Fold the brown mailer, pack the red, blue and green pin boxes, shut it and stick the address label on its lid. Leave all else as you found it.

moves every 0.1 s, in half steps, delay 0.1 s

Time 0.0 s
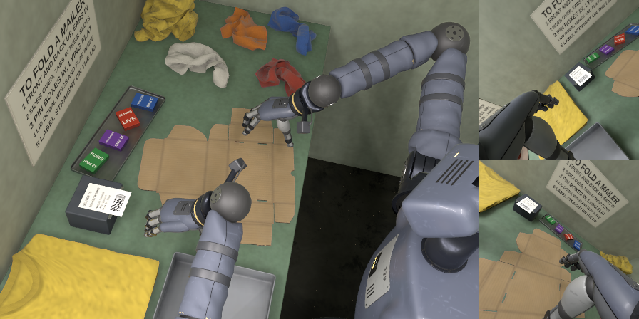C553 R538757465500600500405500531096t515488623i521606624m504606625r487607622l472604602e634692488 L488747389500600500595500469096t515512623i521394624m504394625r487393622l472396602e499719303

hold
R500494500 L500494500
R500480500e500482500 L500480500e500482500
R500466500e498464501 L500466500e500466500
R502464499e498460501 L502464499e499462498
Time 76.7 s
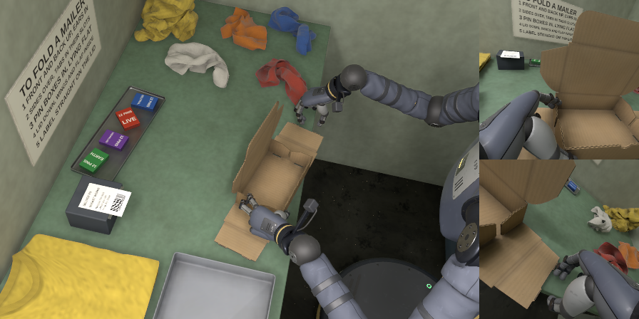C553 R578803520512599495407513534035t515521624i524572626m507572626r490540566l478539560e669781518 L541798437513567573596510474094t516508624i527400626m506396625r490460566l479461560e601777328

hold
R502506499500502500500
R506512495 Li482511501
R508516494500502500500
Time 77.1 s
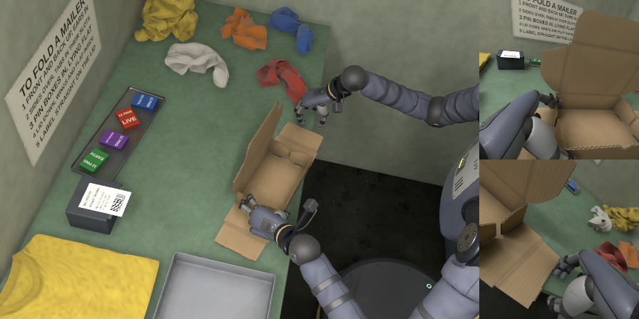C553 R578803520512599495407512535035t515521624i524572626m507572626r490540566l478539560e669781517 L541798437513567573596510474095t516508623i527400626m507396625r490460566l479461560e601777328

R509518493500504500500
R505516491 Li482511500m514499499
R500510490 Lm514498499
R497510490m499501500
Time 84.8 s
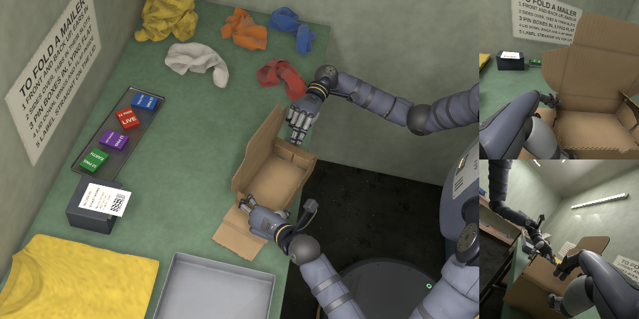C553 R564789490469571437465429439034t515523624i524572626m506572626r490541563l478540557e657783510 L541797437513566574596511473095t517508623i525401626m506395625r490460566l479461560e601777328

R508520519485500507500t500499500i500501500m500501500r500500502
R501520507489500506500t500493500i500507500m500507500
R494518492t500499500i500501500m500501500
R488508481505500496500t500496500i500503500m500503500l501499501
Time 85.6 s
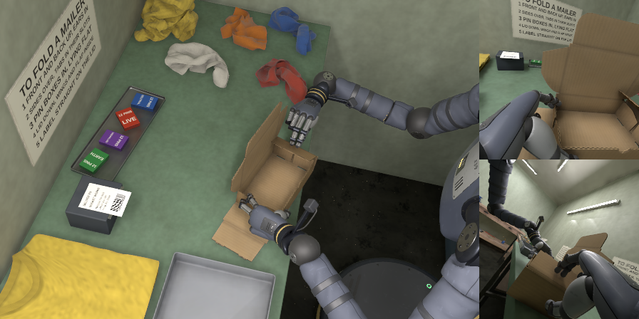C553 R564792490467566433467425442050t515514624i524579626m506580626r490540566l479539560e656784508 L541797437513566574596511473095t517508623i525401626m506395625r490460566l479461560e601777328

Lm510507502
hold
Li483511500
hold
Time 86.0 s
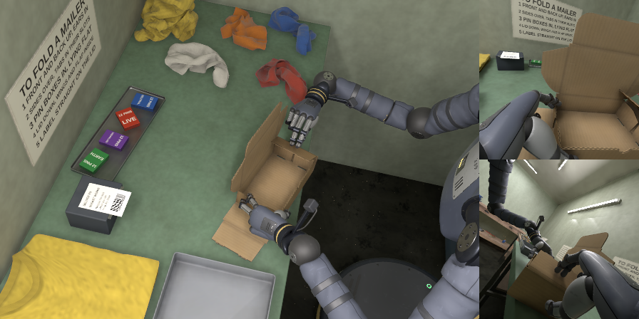C553 R564792490467567433467425442050t515514624i524579626m506580626r490540566l479539560e656784508 L541797437513566574596511474094t517508623i525402626m506396626r490460566l479461560e601777328

hold
Lm510506501
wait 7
Lm510505500
hold
Lt500498500
hold
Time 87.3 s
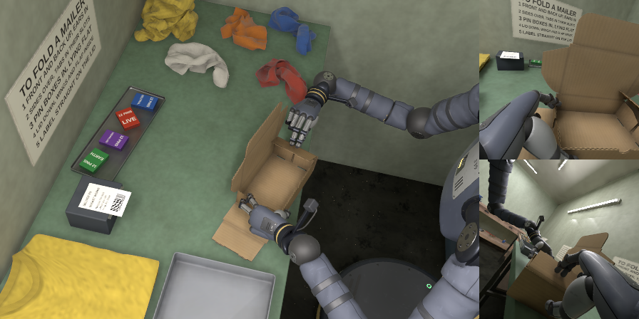C553 R564792490467567433467425442050t515514624i524579626m506580626r490540566l479539560e656784508 L541797437513566574596511473094t517508622i525402626m506396625r490460566l479461560e601777328

Lt500498501
hold
hold
hold
Lt500498500
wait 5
Lm510505501
hold
hold
hold
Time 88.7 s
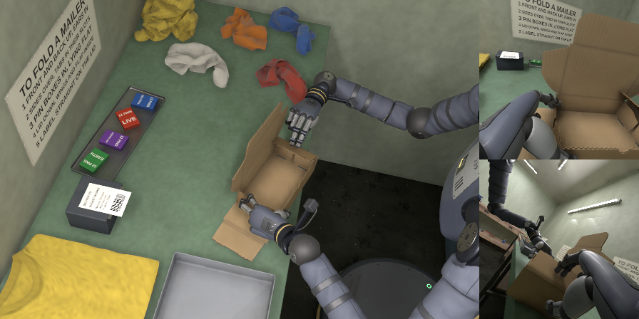C553 R564792490467567433467425442050t515514624i524579626m506580625r490540566l479539560e656784508 L541797437513566574596511473094t517508623i525402626m506396625r490460566l479461560e601777328

hold
hold
hold
hold
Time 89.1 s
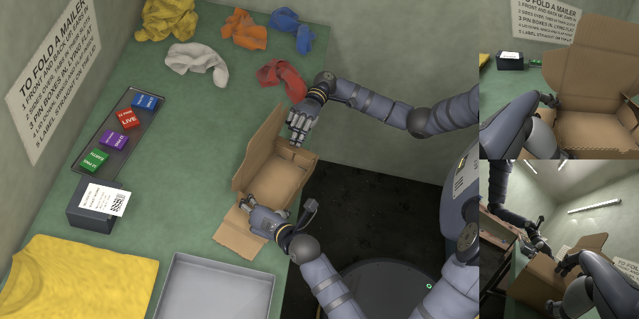C553 R564792490467567433467425442050t515514624i524579626m506580625r490540566l479539560e656784508 L541797437513566574596511473094t516508623i525402626m506396625r490460566l479461560e601777328

hold
hold
R500496487505504496500t500501500 Lm509505501
R503494475512508493500t500502500i500499500
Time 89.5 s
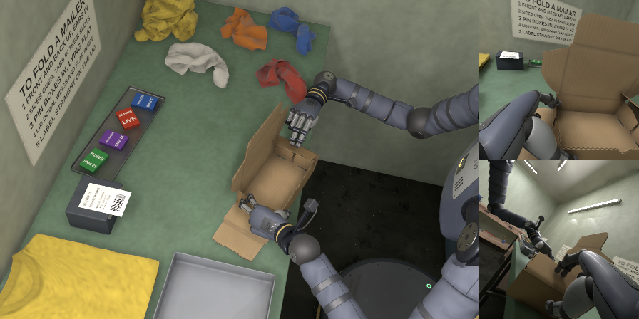C553 R564792489466568435465427442050t515514624i524579626m506580625r490540566l479539560e657784508 L541797437513566574596511473094t516508623i525402626m506396625r490460566l479461560e601777328

R501496469518508491500t501506500i500497500m500497500r500500499 L503516498
R497500470523506490500t501509499i500496499m500496499r500500497l500500497 L502514496
R493506475526502487500t501511499i499494499m500494499l501500497 L502512496
R490510480527498486500t500506499i500497499m500497499r500500497 L502510496
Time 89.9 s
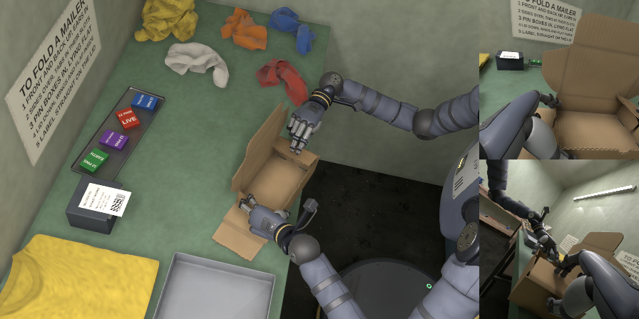C553 R564792484469578446458438434043t515519624i524576625m506577625r490540564l479539558e660785508 L541797437513566574596511473094t516508623i525402626m506396625r490460566l479461560e601777328

R489510486529496485500t500506499i500498500m500497500r500500497l500500498
R490510487528496483500
R493512488528498483500r500501498l500501498 L503514500
R494512489528500483500 L504518502i485510500
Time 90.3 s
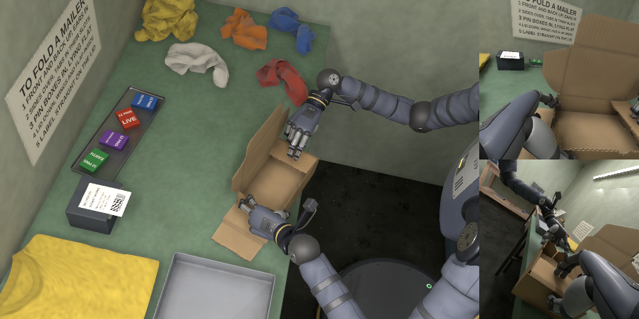C553 R563794482479591464454458422038t516521624i523573625m506575625r490540561l479539555e657782512 L540797437513567573596510473095t516508623i524403626m506395625r490460566l479461560e601776327

R494510489525500486500t500505500i500498500m500497500 L506520501
R494510492519500488500m500497500r500501499 L506522501t502498501m509507501
R495508494511500491500t501506500
Rm500499500
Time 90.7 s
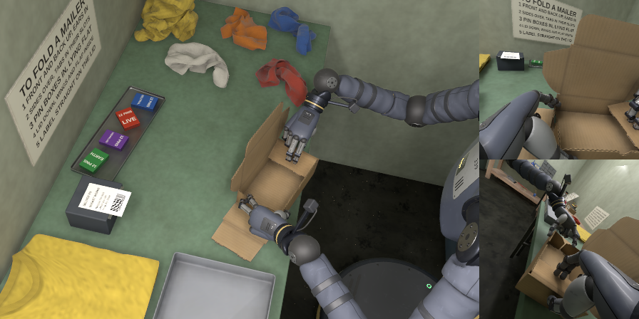C553 R563795481488597480450477416036t515521624i523571625m506573625r490541560l479540554e652779515 L540797437513566574596511473096t516509623i524403626m506394625r490460566l479461560e601777328

Rr499501499l500501499
R497506500t501504499i500501500m500501500 L505520503
Rt501503499 Lm509508500
Rt501502500i500502501r500500501l500499501
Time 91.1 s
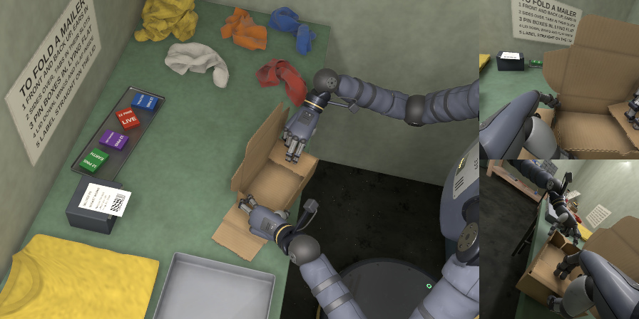C553 R563795481488598481450478416036t515521624i523572625m506573624r490542559l478541553e652778515 L540797437513566574596511473095t516509623i524403626m506394625r490460566l479461560e601777328

Rt501501500i500501500m500501501r500499502l501499502 Lt501498500
Rt501504500 Lm509509501
hold
Rt501504500m500499500
Rt501503500 Lt502498500m508510501
hold
Rt501502499
L506522501
Rt501503499 Lm508511502
Rt500505500i500499500m500498500
Rt500506499i500498500m500497499r500501499l500500499
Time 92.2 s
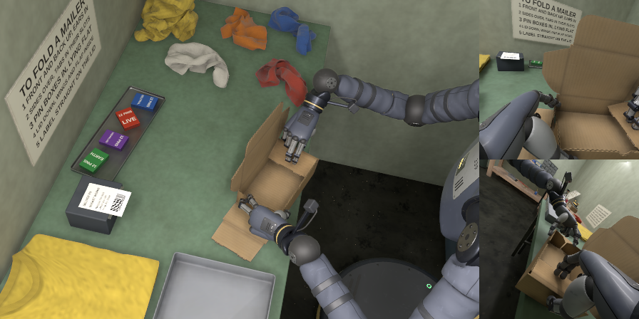C553 R563795481488597481450478416038t516521624i523573625m506574625r490541561l479540555e652779515 L540797437513566574596512473095t517509623i523403626m507394625r490460566l479461560e601777328

Rr500501498l500500498
Rt500507499i500498500l500501498 Lm508512502
Rm500497500r500501498
Rt500506500 Lm507512502
